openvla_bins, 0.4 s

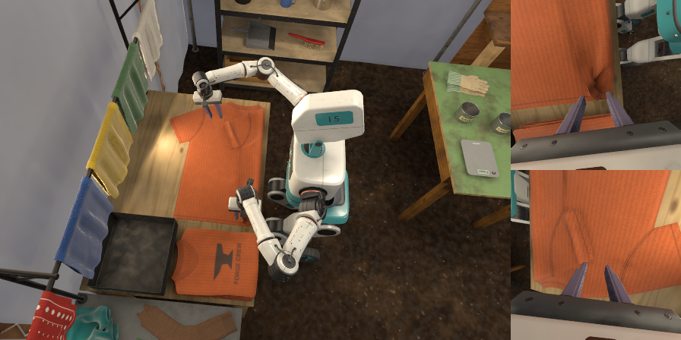R -201 -276 1726, 16 46 87, -98 0 18, 43. L -50 209 1513, -5 46 89, 100 10 1, 50. Base. Camera 2304, 6 -45 -89

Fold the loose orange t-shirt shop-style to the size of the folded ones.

128 128 128 128 128 128 85 128 130 133 128 128 128 100 128 128 128
